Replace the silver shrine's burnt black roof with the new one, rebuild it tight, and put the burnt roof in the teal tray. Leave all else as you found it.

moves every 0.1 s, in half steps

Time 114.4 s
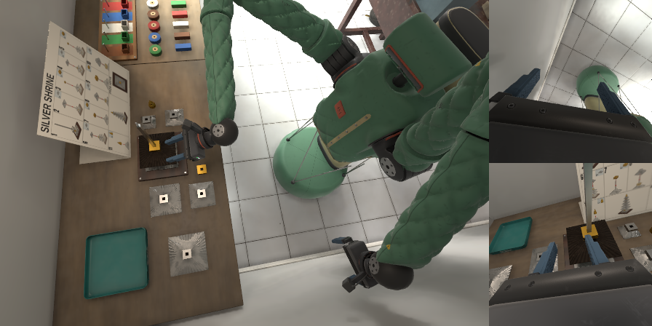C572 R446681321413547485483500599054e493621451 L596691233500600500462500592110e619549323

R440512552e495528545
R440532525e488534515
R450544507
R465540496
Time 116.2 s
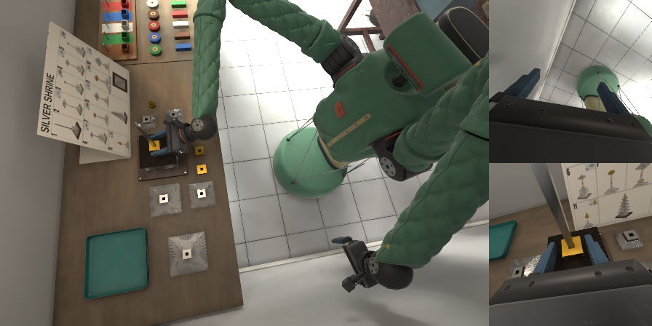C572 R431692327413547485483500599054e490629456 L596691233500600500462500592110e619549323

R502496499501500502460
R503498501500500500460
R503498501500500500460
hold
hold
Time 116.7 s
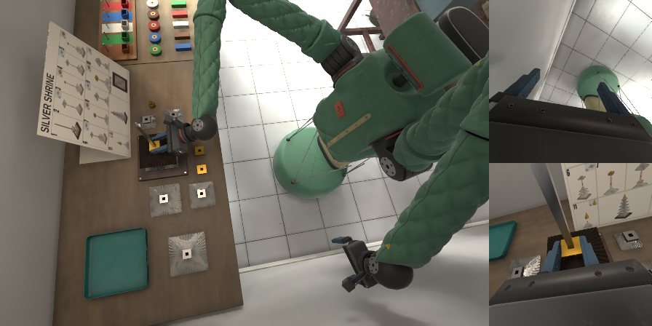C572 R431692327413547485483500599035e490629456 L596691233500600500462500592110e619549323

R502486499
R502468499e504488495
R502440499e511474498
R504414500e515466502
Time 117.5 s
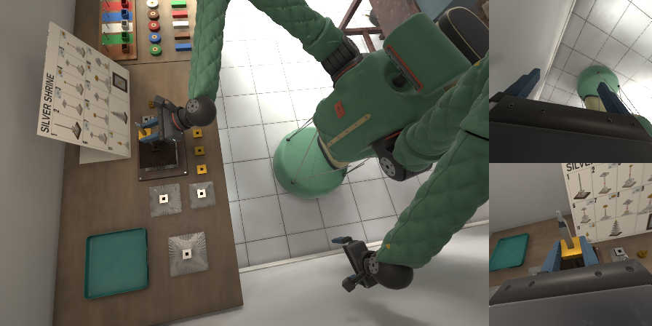C572 R431664327413547485483500599035e497617458 L596691233500600500462500592110e619549323

R502386499e520464497
R502386499e520464494
R505392508e520468502
R510398524e520474516
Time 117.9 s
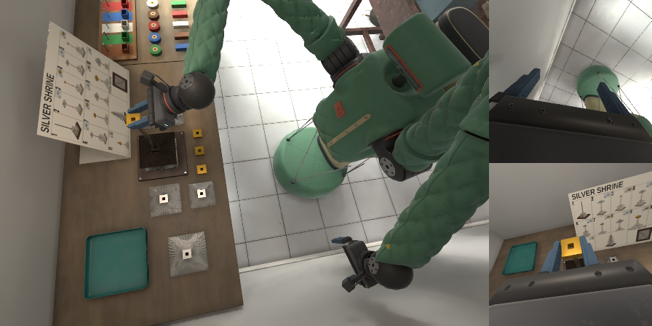C572 R431641328413547485483500599035e502608460 L596691233500600500462500592110e619550323

R511424547e519486538
R511458574e518504562
R510496588e513524577
R506530593e509538582
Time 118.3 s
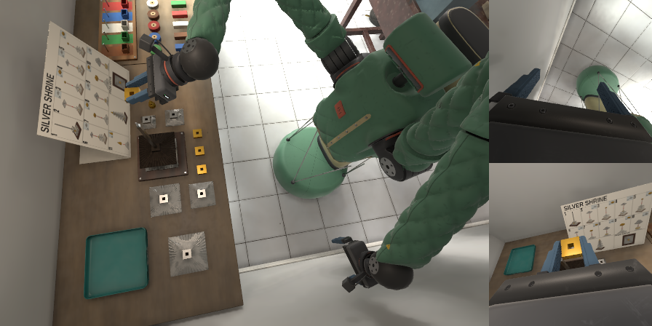C572 R433631342413547485483500598035e507607474 L596691233500600500462500592110e619549323

R504552589e508544580
R503564583e506550574
R501570577e505554568
R501576573e504558563
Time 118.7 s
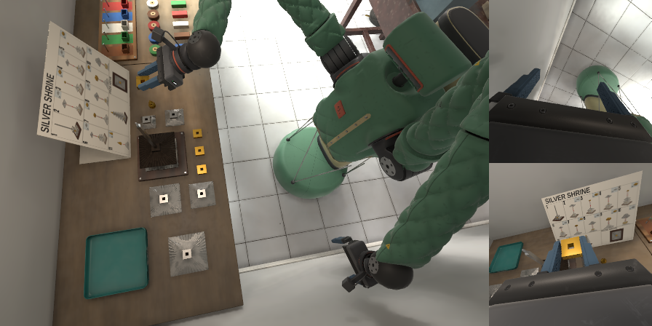C572 R433645360413547485483500599035e510617491 L596691233500600500462500592110e619549323

R500580568e506558558
R498584565e506558555
R497586563e506560551
R495586560e506560548
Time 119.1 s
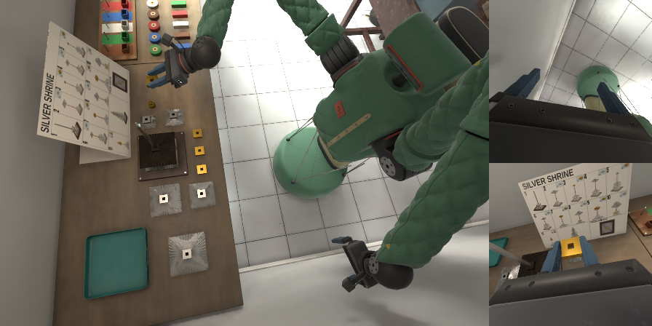C572 R432663375413547485483500599035e512629505 L596691233500600500462500592110e619549323

R496588554e506560543
R497590552e507558538
R496594550e508556535
R496592547e507554531
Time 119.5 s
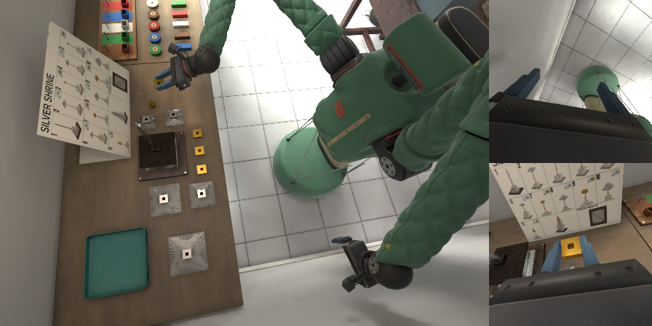C572 R431683387413547485483500599035e515642514 L596691234500600500462500592110e619550323

R498594542e503552524
R496598535e500550519
R497592525e496554512
R499586517e492560505
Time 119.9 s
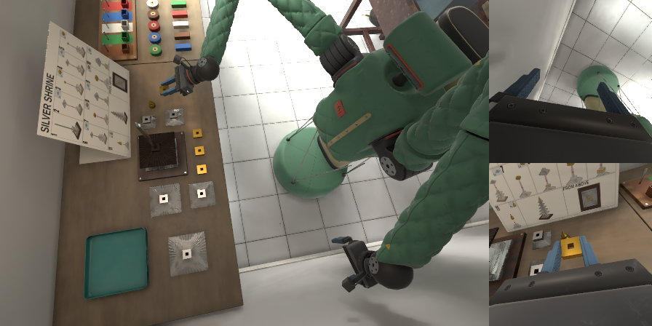C572 R429704394413547485483500599035e516652519 L596691233500600500462500592110e619549322

R501572509
R502554503
R503534501
R503514498
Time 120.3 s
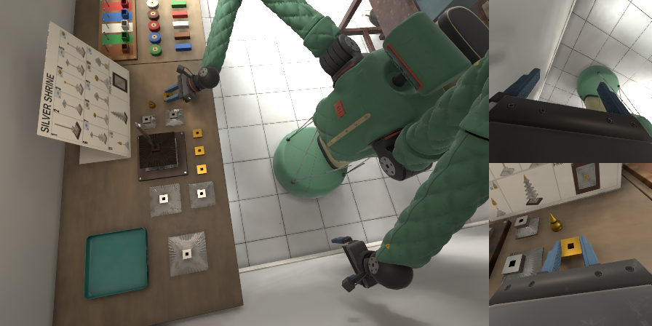C572 R429717396413547485483500599035e515660520 L596691233500600500462500592110e619549322

hold
hold
hold
R502498499500500500519
hold
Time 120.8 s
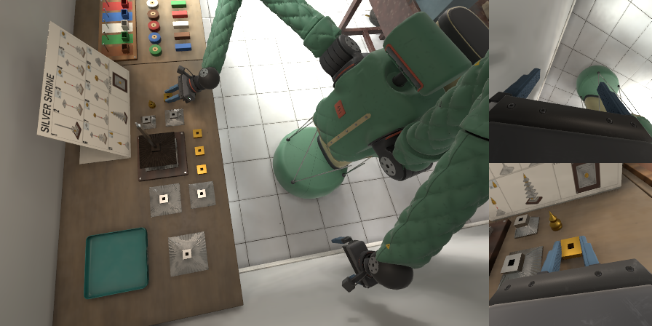C572 R429717396413546485483500599037e515660520 L596691233500600500462500592110e618550322

hold
hold
hold
hold
R504486500
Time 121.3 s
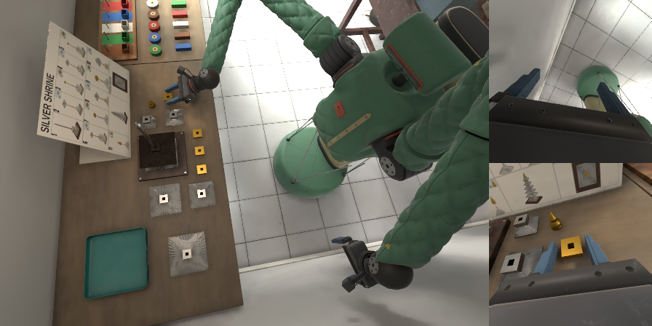C572 R429718395413547485483500599054e514660520 L596691233500600500462500592110e619549323

R510468501
R519448493
R528430480e497472488
R532430457e482462471
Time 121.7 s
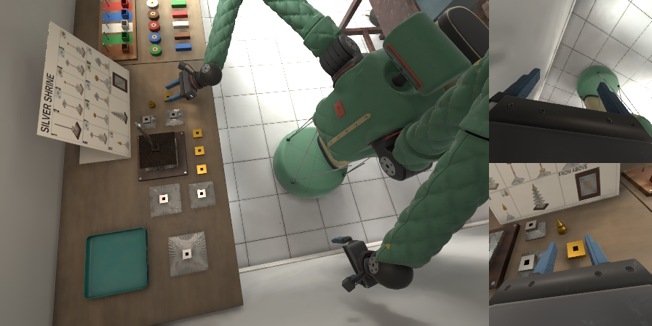C572 R433708394413547485483500599054e515657520 L596691234500600500462500592110e619550323

R531438429e462456443
R528448409e450454423
R526454401e447454411
R523458401e449458407
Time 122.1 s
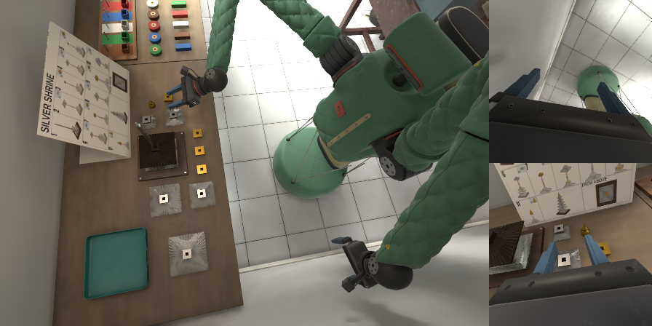C572 R438697377413547485483500599054e507647506 L596691233500600500462500592110e618550322

R520456400e451460403
R516458401e456460403
R513460400e460462398
R509462398e463468396
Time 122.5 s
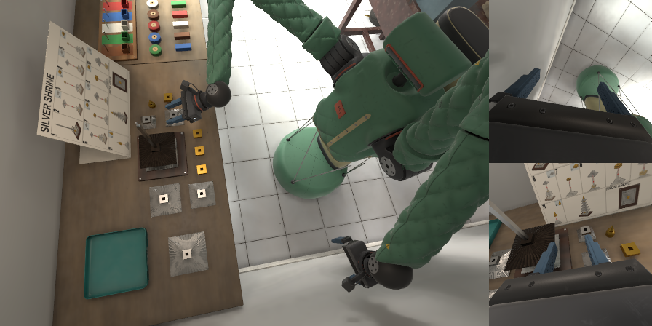C572 R441689356413547485483500599054e498638486 L596691233500600500462500592110e619549323

R503464395e466470394
R492474401e470482399
R483490409e471494405
R472512425e473508420
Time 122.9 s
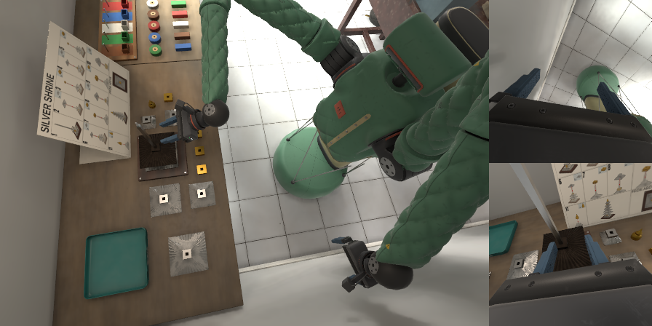C572 R439685334413547485483500599054e492632465 L596691233500600500462500592110e619549323

R464532454
R465542477
R473540491
R483526496
